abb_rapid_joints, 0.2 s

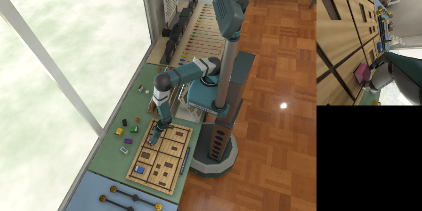R joints -61 68 115 -48 -52, 314 421 826, 57 4 -82, -18 98 -7, 21, tips 15 23 124, 15 72 125, 6 45 63. Torso joints 797. Base. Camera -209 873 2203, 37 -44 -82, -86 -50 -12
MoveAbsJ [-60.9,68.4,114.6,-48.5,-52.3], vmax, fine, tool0;
g_MoveTo 20.6;
Set_thumb [14.7,22.6,124.4];
Set_index [15.0,71.6,125.2];
Set_middle [6.3,44.7,63.4];
Set_torso [797.1];
Set_base [0.0,0.0,0.0];

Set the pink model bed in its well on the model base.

MoveAbsJ [-61.1,68.6,114.5,-48.5,-52.5], vmax, fine, tool0;
g_MoveTo 5.6;
Set_thumb [16.8,41.5,120.3];
Set_index [17.6,53.4,121.1];
Set_middle [6.3,44.2,64.1];
